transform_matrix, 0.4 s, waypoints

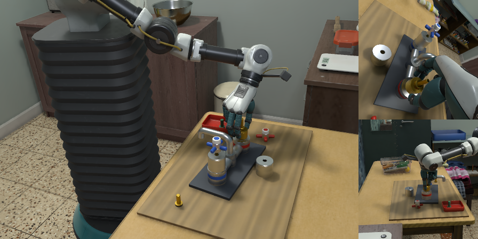R 521 -302 92, -1 1 -100, -56 -83 0, 40, tips 15 19 124, 24 74 125, 6 74 126, -10 41 66, -22 40 59. Base. Camera 512 -1253 682, -16 85 -50, 99 15 -7
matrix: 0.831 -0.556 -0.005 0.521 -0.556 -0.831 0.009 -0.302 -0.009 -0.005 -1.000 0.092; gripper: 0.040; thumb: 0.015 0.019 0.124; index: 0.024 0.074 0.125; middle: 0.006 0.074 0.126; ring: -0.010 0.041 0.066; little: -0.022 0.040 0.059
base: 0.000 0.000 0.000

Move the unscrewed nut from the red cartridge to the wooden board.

matrix: 0.923 -0.384 -0.009 0.521 -0.384 -0.923 0.010 -0.301 -0.012 -0.006 -1.000 0.092; gripper: 0.018; thumb: 0.015 0.021 0.125; index: 0.024 0.066 0.125; middle: 0.006 0.069 0.126; little: -0.021 0.040 0.058
